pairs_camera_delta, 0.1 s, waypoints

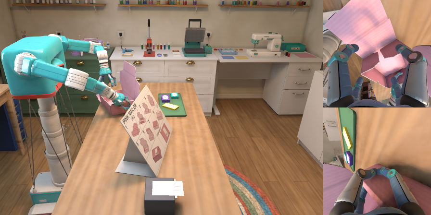R -209 -8 1693, 63 46 62, -77 28 57, 14, tips 0 -7 123, 7 0 123, 0 20 122, -20 0 123. L -378 -154 1862, 16 98 14, 75 -21 62, 106, tips 0 60 123, 60 0 123, 0 -60 123, -60 0 123. Base. Camera 773, 1 -90 -43

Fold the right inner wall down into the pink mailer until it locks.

R: position x=+0 y=+0 z=-1 rotation rx=+0.1 ry=+0.1 rz=+0.0 grip=-14 thumb thumb_x=+0 thumb_y=+3 thumb_z=-2 index index_x=-7 index_y=+0 index_z=-3 middle middle_x=+0 middle_y=-2 middle_z=-1 ring ring_x=+2 ring_y=-1 ring_z=-1 | L: position x=-6 y=+10 z=+23 rotation rx=-0.9 ry=+7.5 rz=-0.4 grip=+1 thumb thumb_x=+0 thumb_y=+1 thumb_z=+1 index index_x=+0 index_y=+0 index_z=+0 middle middle_x=+0 middle_y=+0 middle_z=+0 ring ring_x=+0 ring_y=+0 ring_z=+1 | base forward=+0 left=+0 turn_left=+0.0
